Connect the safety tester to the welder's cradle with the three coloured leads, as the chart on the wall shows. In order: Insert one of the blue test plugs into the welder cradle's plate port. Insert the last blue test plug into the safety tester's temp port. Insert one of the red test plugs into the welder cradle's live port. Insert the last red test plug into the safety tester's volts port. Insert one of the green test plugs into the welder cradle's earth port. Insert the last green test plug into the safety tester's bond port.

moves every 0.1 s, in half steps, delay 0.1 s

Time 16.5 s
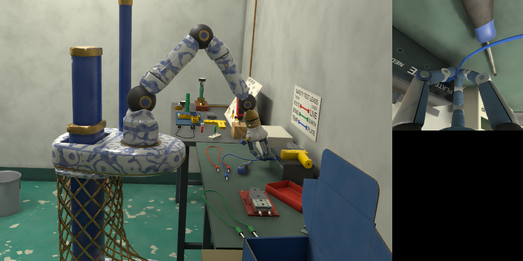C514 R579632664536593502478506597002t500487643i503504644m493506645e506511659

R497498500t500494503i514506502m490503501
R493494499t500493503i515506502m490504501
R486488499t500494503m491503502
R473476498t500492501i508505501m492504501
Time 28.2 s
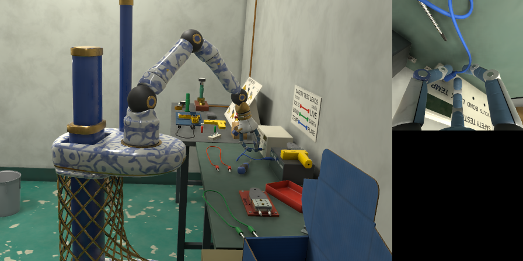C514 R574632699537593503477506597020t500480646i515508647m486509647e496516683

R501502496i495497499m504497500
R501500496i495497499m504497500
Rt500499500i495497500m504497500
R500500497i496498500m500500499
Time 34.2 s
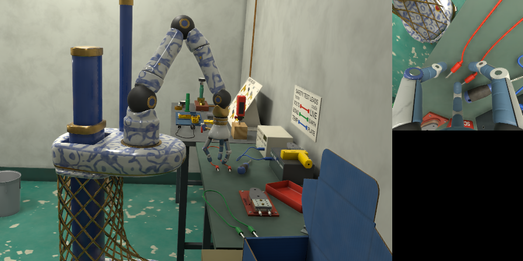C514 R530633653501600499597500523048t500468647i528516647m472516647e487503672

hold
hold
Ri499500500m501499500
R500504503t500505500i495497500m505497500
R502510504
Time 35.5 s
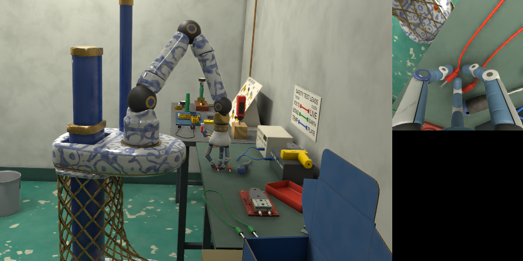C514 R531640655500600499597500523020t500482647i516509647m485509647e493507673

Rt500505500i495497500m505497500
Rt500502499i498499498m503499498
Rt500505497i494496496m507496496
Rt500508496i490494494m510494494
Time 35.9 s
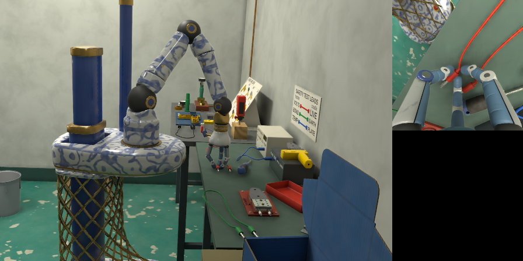C514 R531640655500600499597500523015t500484647i513508646m487508647e493507673

Rt500509496i489493494m511493494
hold
Rm510493494
Ri491494495
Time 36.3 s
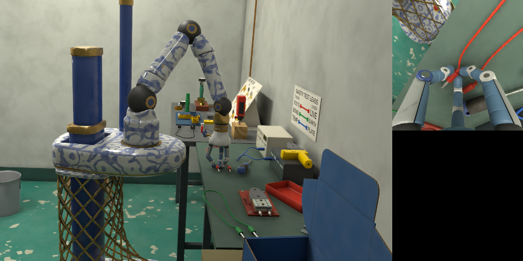C514 R531640655500600499597500523011t500484646i510506645m489508646e494507673

Rt500510495i490493494m512492493
R500496500t500512494i488493493m513491492
R500488500i488493493
R500478500i489493493
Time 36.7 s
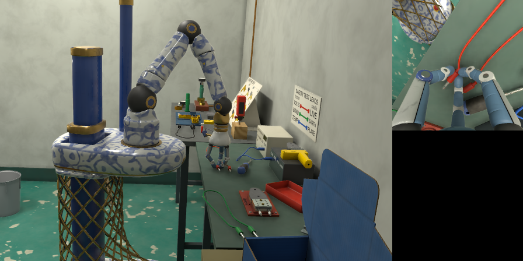C514 R531639655500600499597500523009t500484646i508506645m490508646e493507673

R503468500500498500500
R506458499500490500500
R510450498502482501500e468478492
R519450495502472501500
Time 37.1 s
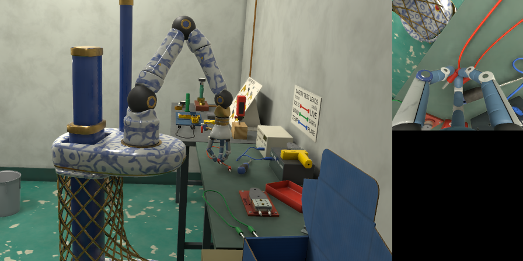C514 R532630655500600500595500530009t500484646i507506644m490508646e486502671

R529456496500462500500
R541466495500452500500
R548476493500446500500
R553484492500446500500
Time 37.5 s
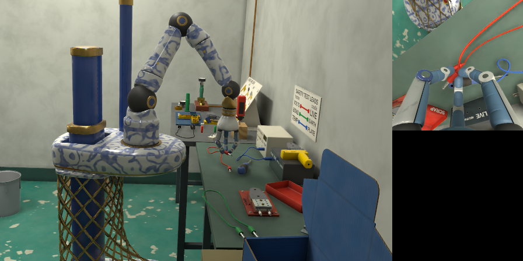C514 R541622653500600500579500562009t500484646i507506644m490508646e486500667

R555492493501446498500
R556498492501444498500e536518494
R556500492501444498500
R555506493501446498500
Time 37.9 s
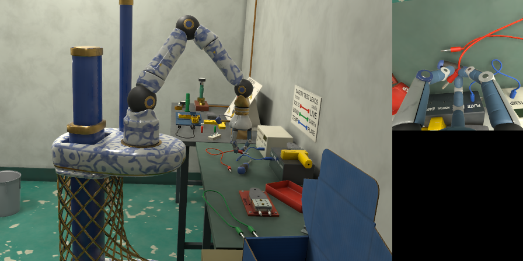C514 R553621652500600500546500589009t500484646i507506644m490508646e494504665

R553510492501446498500
R552518494501444498500
R548524495501446498500
R541528495501454498500
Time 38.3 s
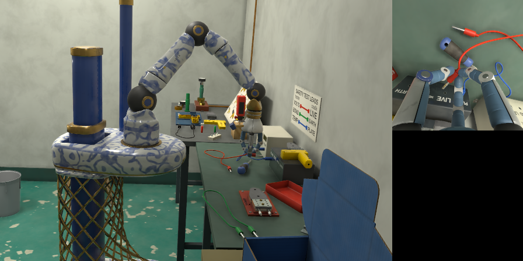C514 R565625650499600500505500600009t500484646i507506644m490508646e504510661

R534526497501462498500
R526522500500472497500
R519518502498480499500
R512512502500490500500
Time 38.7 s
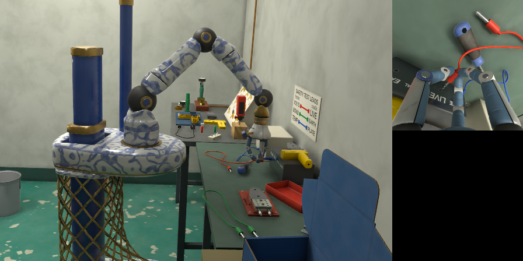C514 R571630650499600500482500598009t500484646i507506644m490508646e510515660

R508506499501498498500
Re502504507
R500500500
hold
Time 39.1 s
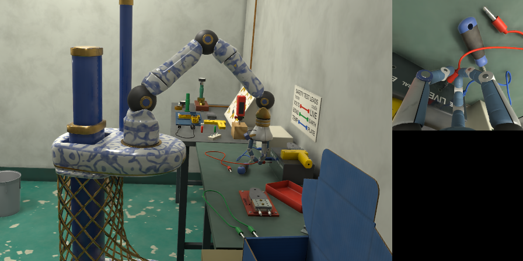C514 R572631650500600500481500598009t500484646i507506644m490508646e511516660

hold
hold
R506500499499504502500
R508500499499506504500
R510500500
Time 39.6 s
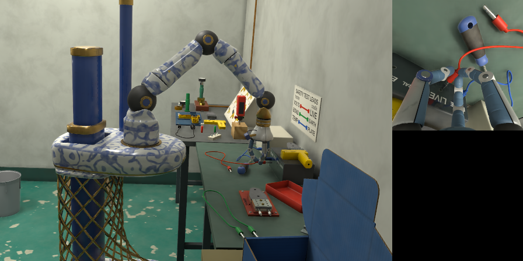C514 R573631650498600500483500599009t500484646i507506644m490508646e512517661

R510500500
R508500499
R508498499
R507498501501500493500
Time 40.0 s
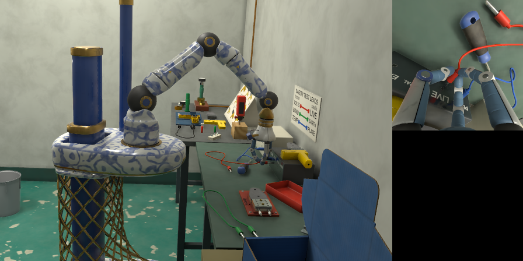C514 R575631650498600500483500599009t500484646i507506644m490508646e513518661

R509498502501500483500
R509500502501500477500
R509500502502500476500
R507500501502500478500
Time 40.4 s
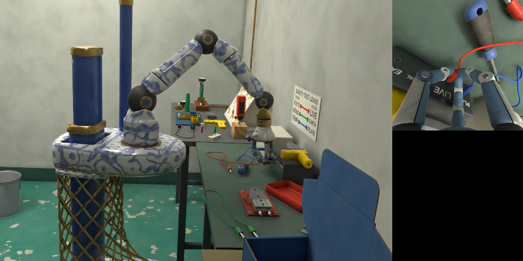C514 R577631650511599501483501599009t500484646i507506644m490508646e511515660

R510498500501500483500
R510498500499500489500
R506498499499500494500
hold
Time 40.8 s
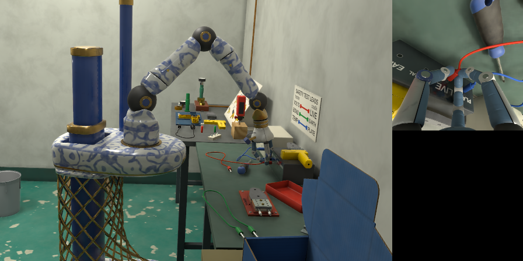C514 R579631651522598501483503599008t500484646i507506644m491507645e508512658

hold
R498500499501500496500t500511495i493494495m510492493
R494500501499498492500t500505497i500498498m503496497
R492500501499494489500t500498500i508502502m494501501
